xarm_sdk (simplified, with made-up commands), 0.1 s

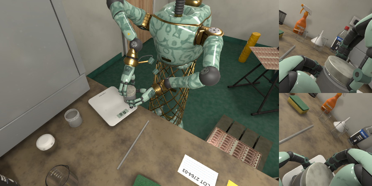R 428 -32 114, 0 0 -100, 100 9 0, 57, tips 13 4 105, 18 74 105, 3 73 105. L 426 -26 70, 38 -89 -26, -92 -40 0, 52, tips 11 -8 104, 17 -72 105, 3 -73 105. Camera 795 304 607, -55 -41 -72, -58 81 -2
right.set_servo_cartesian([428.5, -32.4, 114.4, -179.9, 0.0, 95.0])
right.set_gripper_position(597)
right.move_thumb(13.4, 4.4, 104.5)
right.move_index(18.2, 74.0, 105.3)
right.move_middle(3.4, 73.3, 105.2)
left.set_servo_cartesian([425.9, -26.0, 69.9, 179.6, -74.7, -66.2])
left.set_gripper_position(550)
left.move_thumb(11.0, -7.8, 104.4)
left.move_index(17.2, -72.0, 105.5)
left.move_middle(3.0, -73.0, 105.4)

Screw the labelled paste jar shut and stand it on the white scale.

right.set_servo_cartesian([429.1, -32.6, 115.0, -180.0, 0.1, 84.0])
right.set_gripper_position(445)
right.move_thumb(16.6, 39.3, 97.6)
right.move_index(17.0, 51.1, 102.4)
right.move_middle(4.2, 61.6, 103.2)
left.set_servo_cartesian([425.3, -26.5, 70.5, 179.3, -74.7, -61.9])
left.set_gripper_position(397)
left.move_thumb(14.9, -41.3, 96.5)
left.move_index(16.7, -49.7, 102.3)
left.move_middle(3.4, -59.4, 103.1)
